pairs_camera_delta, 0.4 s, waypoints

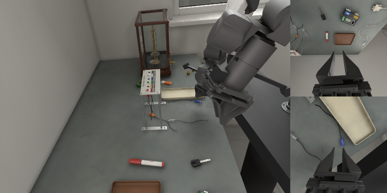R 260 -11 995, 2 75 66, 74 -46 50, 25. L 190 52 503, -40 76 50, 9 58 -81, 25. Camera 1445, -11 -81 -58

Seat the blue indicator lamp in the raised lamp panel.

R: position x=+15 y=+12 z=+15 rotation rx=+4.7 ry=-7.3 rz=-12.0 | L: position x=+0 y=+0 z=+0 rotation rx=+0.0 ry=-0.1 rz=+0.1
